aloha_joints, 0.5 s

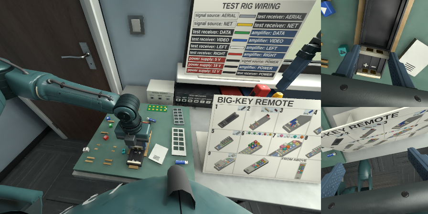R joints 126 63 -93 106 -65 112 -133, 379 -307 346, 1 1 -100, 0 -100 -1, 110. L joints 97 40 -112 127 84 -73 86, 334 130 64, 0 0 -100, -1 -100 0, 50. Torso joints 323. Base. Camera 111 10 496, 72 9 -68, 12 -99 0
[1.700, 0.695, -1.956, 2.214, 1.471, -1.274, 1.505, 0.45, 2.191, 1.103, -1.616, 1.845, -1.141, 1.963, -2.317, 1.00, 0.323, 0.000, 0.000, 0.000]

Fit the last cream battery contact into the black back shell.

[1.683, 0.691, -1.964, 2.205, 1.452, -1.265, 1.505, 0.40, 2.191, 1.103, -1.616, 1.845, -1.141, 1.963, -2.317, 1.00, 0.323, 0.000, 0.000, 0.000]
